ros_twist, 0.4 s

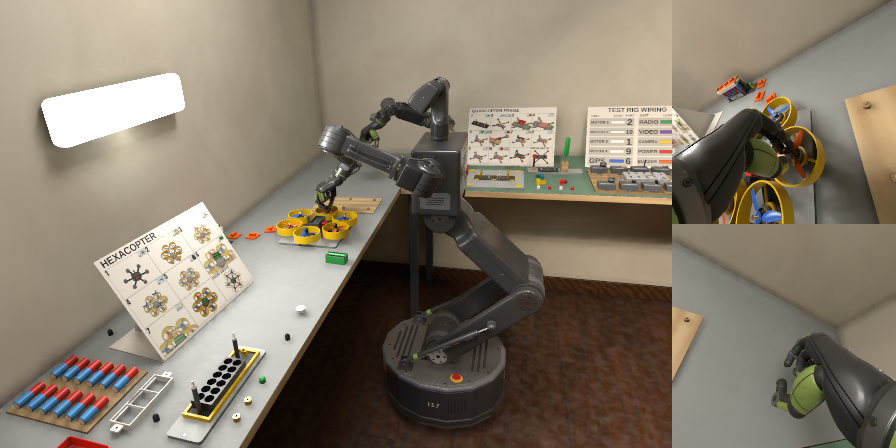R 399 -393 1009, 1 0 -100, 94 -34 1, 11, tips 17 29 106, 18 65 108, 6 44 74, -10 40 66, -21 39 59. L 465 36 887, 5 2 -100, -90 -43 -5, 5, tips 15 -35 124, 24 -56 125, 6 -55 125, -10 -43 56, -22 -42 51. Base. Camera -224 1731 1590, 33 -86 -39, -94 -33 -8

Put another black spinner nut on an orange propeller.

right_twist: {linear: {x: 0.000, y: 0.000, z: 0.000}, angular: {x: 0.00, y: 0.00, z: 0.00}}
right_gripper: {position: 0.010}
right_thumb: {thumb_x: 0.000, thumb_y: 0.000, thumb_z: 0.000}
right_index: {index_x: 0.000, index_y: 0.000, index_z: 0.000}
right_middle: {middle_x: 0.000, middle_y: 0.000, middle_z: 0.000}
right_ring: {ring_x: 0.000, ring_y: 0.000, ring_z: 0.000}
right_little: {little_x: 0.000, little_y: 0.000, little_z: 0.000}
left_twist: {linear: {x: -0.001, y: 0.005, z: 0.000}, angular: {x: -0.01, y: 0.00, z: -2.07}}
left_gripper: {position: 0.000}
left_thumb: {thumb_x: 0.000, thumb_y: 0.000, thumb_z: 0.000}
left_index: {index_x: 0.000, index_y: 0.000, index_z: 0.000}
left_middle: {middle_x: 0.000, middle_y: 0.000, middle_z: 0.000}
left_ring: {ring_x: 0.000, ring_y: 0.000, ring_z: 0.000}
left_little: {little_x: 0.000, little_y: 0.000, little_z: 0.000}
cmd_vel: {linear: {x: 0.000, y: 0.000}, angular: {z: 0.000}}
